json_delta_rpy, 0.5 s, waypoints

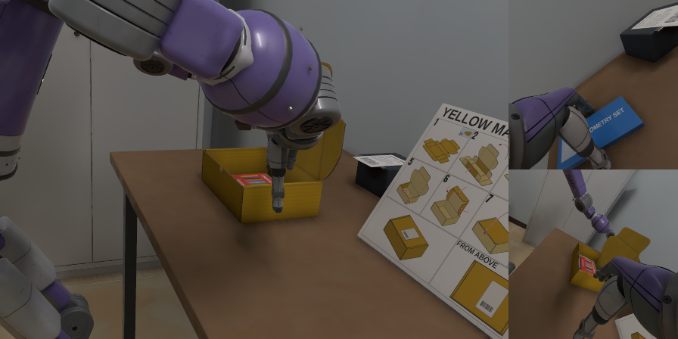R 377 -259 892, 8 23 -97, 33 91 24, 96, tips 16 -12 123, 21 105 124, 4 107 125, -12 107 122. L 686 249 777, 0 0 -100, -100 2 0, 89, tips 15 7 124, 21 -96 127, 4 -100 125, -13 -101 122. Base. Camera 16 -987 1172, 39 87 -31, 92 -38 8

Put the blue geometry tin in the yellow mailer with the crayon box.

{"right": {"position": {"x": 0.1, "y": -0.1, "z": -0.1}, "thumb": {"thumb_x": 0.0, "thumb_y": 0.0, "thumb_z": 0.2}, "index": {"index_x": 0.0, "index_y": 0.2, "index_z": 0.0}, "middle": {"middle_x": 0.0, "middle_y": 0.1, "middle_z": 0.0}}, "left": {"position": {"x": 0.0, "y": 0.2, "z": -1.0}, "grip": 0.64, "thumb": {"thumb_x": 0.1, "thumb_y": -18.6, "thumb_z": 0.2}, "index": {"index_x": -0.1, "index_y": 7.1, "index_z": -1.7}, "middle": {"middle_x": 0.0, "middle_y": 17.7, "middle_z": 0.0}, "ring": {"ring_x": 0.0, "ring_y": 16.4, "ring_z": 0.0}}, "base": {"forward": -0.1, "left": 0.0, "turn_left": 0.0}}
